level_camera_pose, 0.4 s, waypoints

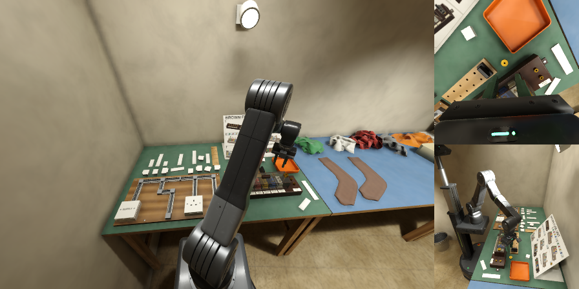R 347 586 585, 0 100 0, 88 0 -48, 36. Base. Camera 704, 0 61 79, 100 0 0
R587646396500600500588500452036 B500500500

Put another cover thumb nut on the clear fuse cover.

R586656399499600500597501476036
